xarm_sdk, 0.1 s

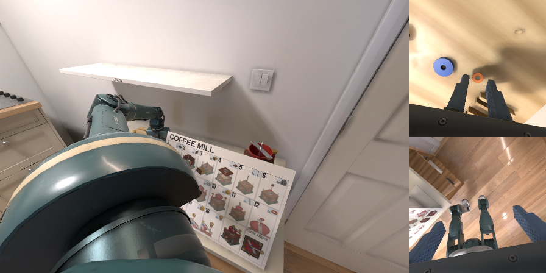R 391 -143 418, 0 0 -100, 0 -100 0, 110. L 227 752 39, 0 0 -100, 79 -61 0, 28. Base. Head 57 34. Camera 77 74 557, 45 69 -56, 84 -54 0
right.set_servo_cartesian([391.1, -143.1, 418.1, -180.0, 0.0, 0.0])
right.set_gripper_position(850)
left.set_servo_cartesian([227.5, 752.2, 39.4, -180.0, 0.0, 52.4])
left.set_gripper_position(218)
base.move(0.0, 0.0, 0.0)
head.move(57.2, 34.3)

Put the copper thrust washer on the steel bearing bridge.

right.set_servo_cartesian([391.3, -142.8, 418.1, -180.0, 0.0, 0.0])
left.set_servo_cartesian([227.5, 752.2, 22.5, -179.9, 0.1, 52.4])
base.move(0.0, 0.1, 0.0)
